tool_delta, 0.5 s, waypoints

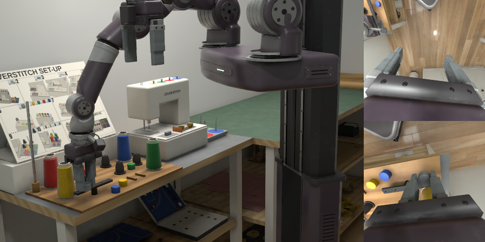R -284 472 1291, -1 100 -1, -61 -1 -79, 29. L -88 105 1087, 0 100 0, 63 0 -78, 94. Base. Camera 537, -1 23 97, 100 3 0

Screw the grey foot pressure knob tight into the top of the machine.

R437345403501500500490 L501499500500500500500 B500500500
